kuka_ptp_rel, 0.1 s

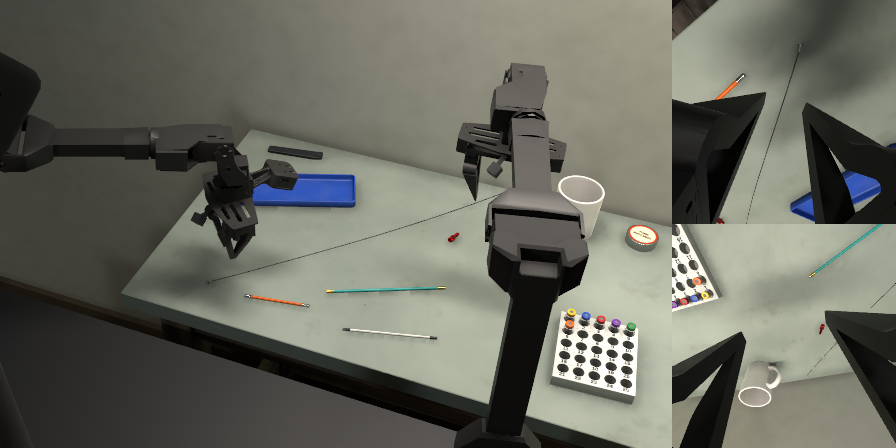R joints 13 6 82 1 92 9, 441 -381 214, 1 2 -100, -6 100 2, 66. L joints 59 37 60 0 83 14, 329 19 74, -1 0 -100, 70 71 0, 32. Camera -542 -468 984, 71 25 -66, 35 -94 2

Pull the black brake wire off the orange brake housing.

L: PTP_REL {A1 -0.08, A2 0.79, A3 0.48, A4 0.00, A5 -1.11, A6 -0.42}
